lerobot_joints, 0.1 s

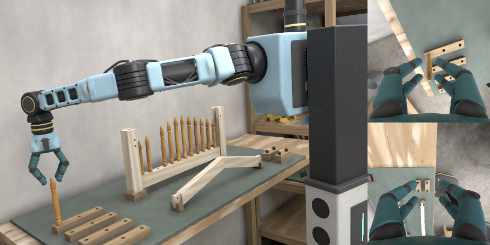R joints 88 88 -74 121 -83 102 18, 372 -369 313, 0 0 -100, -97 -26 0, 43, tips 19 -30 131, 19 30 131, -19 30 131, -19 -30 131. L joints 68 82 -76 48 -86 82 -131, 362 700 178, 0 -1 -100, -9 -100 1, 24, tips 19 20 131, 19 -20 131, -19 -21 131, -19 21 131. Torso joints 750. Base. Camera -686 858 485, 84 -50 -18, -52 -85 -8
{"right_j1.pos": 88.4, "right_j2.pos": 88.0, "right_j3.pos": -74.0, "right_j4.pos": 120.5, "right_j5.pos": -82.7, "right_j6.pos": 102.4, "right_j7.pos": 18.5, "right_grip.pos": 39, "right_thumb_x.pos": 18.6, "right_thumb_y.pos": -29.6, "right_thumb_z.pos": 131.2, "right_index_x.pos": 18.6, "right_index_y.pos": 29.9, "right_index_z.pos": 131.1, "right_middle_x.pos": -18.6, "right_middle_y.pos": 29.9, "right_middle_z.pos": 131.1, "right_ring_x.pos": -18.6, "right_ring_y.pos": -29.9, "right_ring_z.pos": 131.1, "left_j1.pos": 67.8, "left_j2.pos": 82.3, "left_j3.pos": -76.3, "left_j4.pos": 47.5, "left_j5.pos": -86.2, "left_j6.pos": 82.3, "left_j7.pos": -130.6, "left_grip.pos": 22, "left_thumb_x.pos": 18.6, "left_thumb_y.pos": 20.3, "left_thumb_z.pos": 131.2, "left_index_x.pos": 18.6, "left_index_y.pos": -20.2, "left_index_z.pos": 131.3, "left_middle_x.pos": -18.6, "left_middle_y.pos": -20.6, "left_middle_z.pos": 131.1, "left_ring_x.pos": -18.6, "left_ring_y.pos": 20.9, "left_ring_z.pos": 130.9, "t1.pos": 749.9, "forward.pos": 0.0, "left.pos": 0.0, "turn_left.pos": 0.0}

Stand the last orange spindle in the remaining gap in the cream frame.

{"right_j1.pos": 88.4, "right_j2.pos": 88.0, "right_j3.pos": -74.0, "right_j4.pos": 120.6, "right_j5.pos": -82.7, "right_j6.pos": 102.4, "right_j7.pos": 18.5, "right_grip.pos": 39, "right_thumb_x.pos": 18.6, "right_thumb_y.pos": -29.9, "right_thumb_z.pos": 131.2, "right_index_x.pos": 18.6, "right_index_y.pos": 30.5, "right_index_z.pos": 131.4, "right_middle_x.pos": -18.6, "right_middle_y.pos": 30.4, "right_middle_z.pos": 131.4, "right_ring_x.pos": -18.6, "right_ring_y.pos": -30.4, "right_ring_z.pos": 131.4, "left_j1.pos": 65.8, "left_j2.pos": 81.7, "left_j3.pos": -77.0, "left_j4.pos": 47.1, "left_j5.pos": -84.8, "left_j6.pos": 79.7, "left_j7.pos": -130.8, "left_grip.pos": 22, "left_thumb_x.pos": 18.6, "left_thumb_y.pos": 20.2, "left_thumb_z.pos": 131.3, "left_index_x.pos": 18.6, "left_index_y.pos": -20.1, "left_index_z.pos": 131.4, "left_middle_x.pos": -18.6, "left_middle_y.pos": -20.7, "left_middle_z.pos": 131.1, "left_ring_x.pos": -18.6, "left_ring_y.pos": 20.6, "left_ring_z.pos": 130.8, "t1.pos": 750.0, "forward.pos": 0.2, "left.pos": 0.0, "turn_left.pos": 0.0}
